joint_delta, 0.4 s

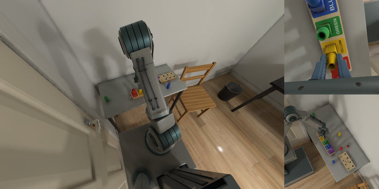R joints -12 36 -19 115 21 32 74, 513 -32 106, 0 -1 -100, -99 10 0, 21. Torso joints 594. Base. Head -19 55. Camera -9 127 774, 54 -18 -82, -32 -95 0

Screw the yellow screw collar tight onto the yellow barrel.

R392537361498650540924496 B500500500
